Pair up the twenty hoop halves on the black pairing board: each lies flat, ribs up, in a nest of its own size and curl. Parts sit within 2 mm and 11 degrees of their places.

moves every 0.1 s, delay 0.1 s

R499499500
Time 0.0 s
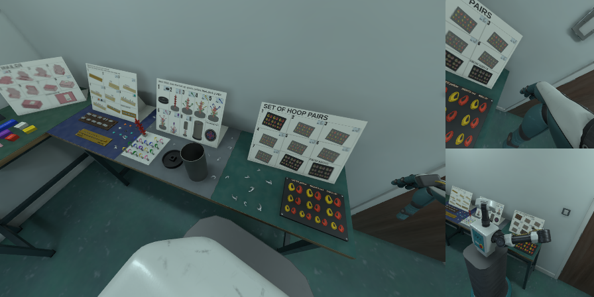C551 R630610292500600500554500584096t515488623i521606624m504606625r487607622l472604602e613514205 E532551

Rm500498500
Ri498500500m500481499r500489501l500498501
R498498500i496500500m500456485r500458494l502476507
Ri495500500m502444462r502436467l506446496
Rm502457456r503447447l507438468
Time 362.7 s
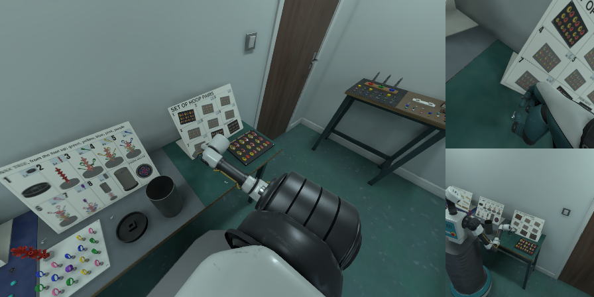C547 R479659380500600500449500586004t518533607i518561607m506543574r490541566l478539560e546624302 E452547

hold
R500498499500508500500
R500498499500516500500
R499498499500519500500
R499498499500519499500
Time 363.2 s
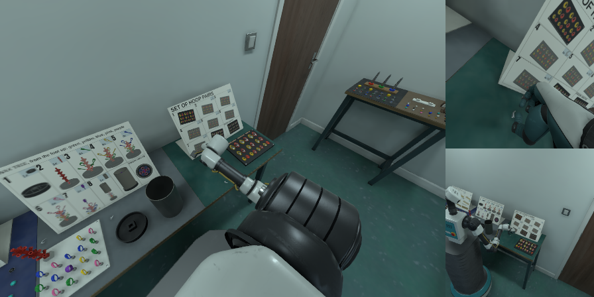C547 R479659380499600500458500591004t518533607i518561607m506543574r490541566l478539560e544626300 E452547

R499498500500520499500
R499498500500520499500
R499498499501520500500
R500497499501520500500
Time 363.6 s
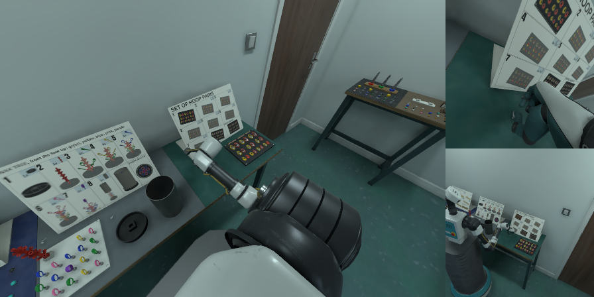C547 R479659380500600499484501599004t518533607i518561607m506543574r490541566l478539560e535629297 E452547

R500497499500520500500
R499497499500520499500
R499498499500520499500
R499498499500519499500
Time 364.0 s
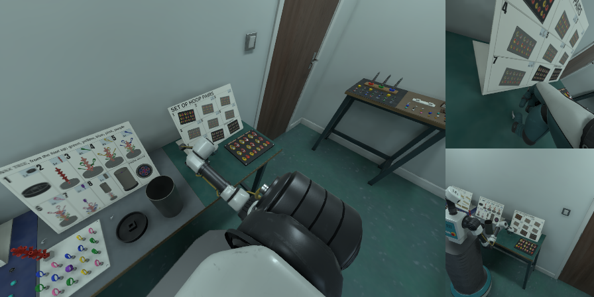C547 R479658380500600500513500599004t518533607i518561607m506543574r490541566l478539560e526630295 E452547

R500497500500519500500
R500498499500519500500
R500498499500520500500
R500497499500520499500
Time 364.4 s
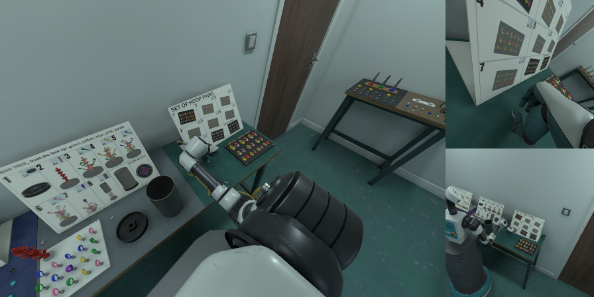C547 R479658380500600500539500592004t518533607i518561607m506543574r490541566l478539560e518630296 E452547

R500497499500520499500
R500498499500520500500
R500499500500520500500
R500499499500519500500
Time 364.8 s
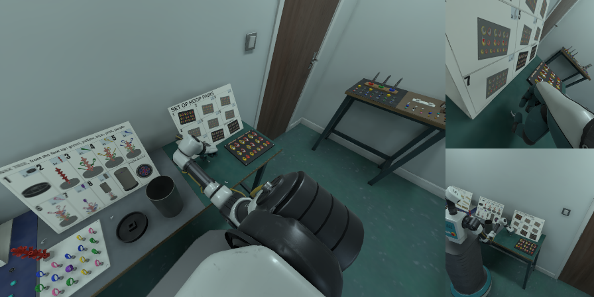C547 R479657380500600500561500580004t518533607i518561607m506543574r490541566l478539560e511628298 E452547

R500499499500519500500
R500499499500517500500
R500499499500515499500
R500499499500511499500
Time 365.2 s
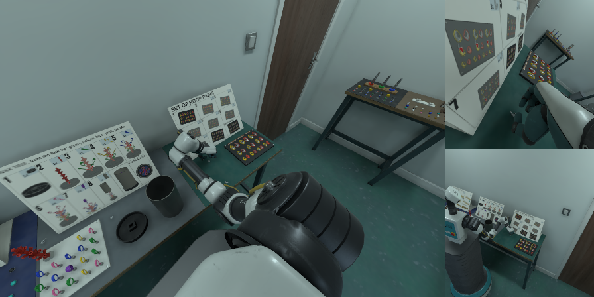C547 R479658380500600500581500558004t518533607i518561607m506543574r490541566l478539560e505625301 E452547

R500498499500507500500
R500498498500504500500
R500498499
hold
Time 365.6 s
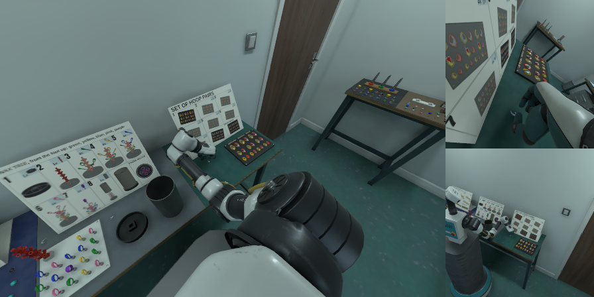C547 R480658380500600500588500548004t518533607i518561607m506543574r490541566l478539560e503623303 E452547

hold
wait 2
R501505498
R501511498500500501500
R501514498
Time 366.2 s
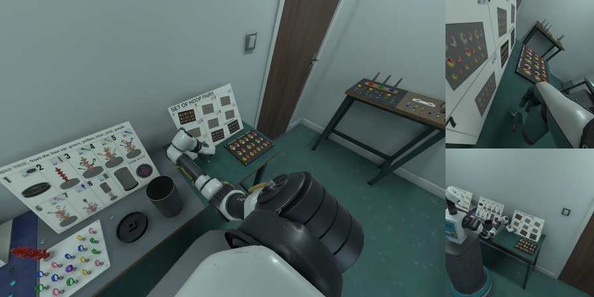C547 R479659380500600500588500548004t518533607i518561607m506543574r490541566l478539560e503623303 E452547

R501512499
R501510499
R501508498
R500504499
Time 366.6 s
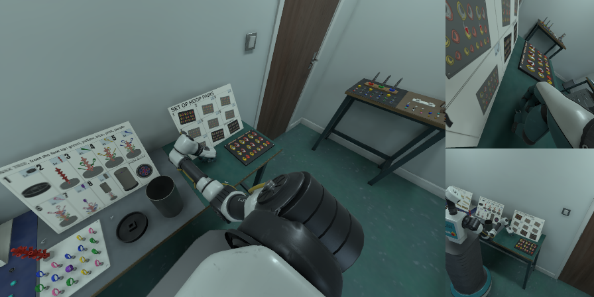C547 R480664380500600500588500548004t518533607i518561607m506543574r490541566l478539560e503624302 E452547

R500503499
hold
R500499498
hold
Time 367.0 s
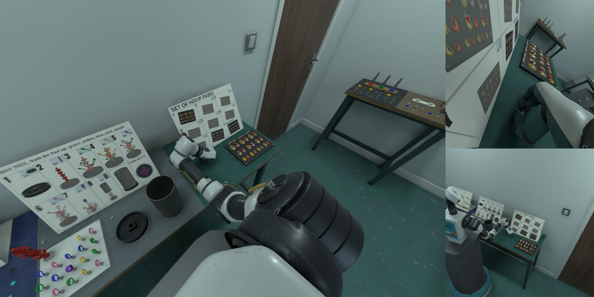C547 R480666380500600500588500548004t518533607i518561607m506543574r490541566l478539560e504624302 E452547

Ri500500501
Rt499499500
Rt499504500i500496501
Ri501495500
Rt500504500
Ri501495500
Rt500501500i500495500
